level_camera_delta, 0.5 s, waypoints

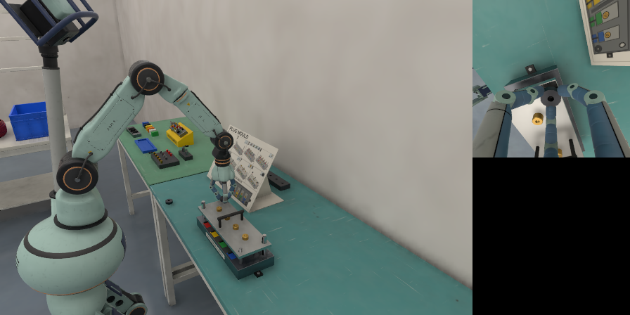R -63 658 1133, 0 100 0, 93 0 -36, 27, tips 0 -21 145, 19 9 145, -19 11 145. Base. Camera 765, -1 39 92, 100 2 0

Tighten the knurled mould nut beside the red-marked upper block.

R500499498500626500485t500511495i483493492m514490492
